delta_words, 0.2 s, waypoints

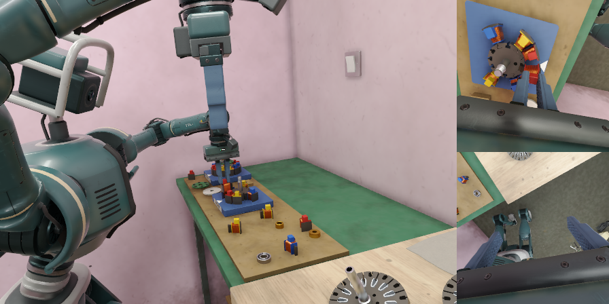R -19 55 469, 0 100 0, 3 0 -100, 110. L -49 354 1115, 0 100 0, -96 0 -28, 14. Base. Camera 465, -2 23 97, 100 10 0

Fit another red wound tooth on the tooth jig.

R right 0 L down 1 tipaway 0 close 14 B500500500
